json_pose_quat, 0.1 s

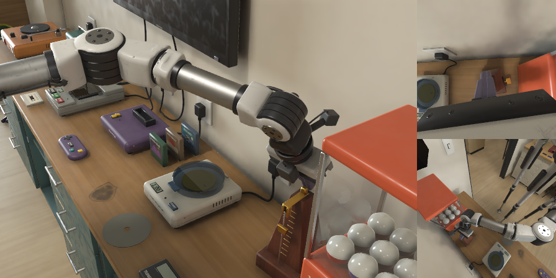R 454 -695 222, 41 -29 -87, -58 -82 0, 0. Camera -269 -643 763, 83 18 -53, 21 -98 0
{"arm": {"position": [0.454, -0.695, 0.222], "rotation": [0.079, 0.921, -0.292, 0.245], "gripper": 0.000}}

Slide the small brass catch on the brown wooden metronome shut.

{"arm": {"position": [0.447, -0.690, 0.222], "rotation": [0.078, 0.921, -0.293, 0.245]}}
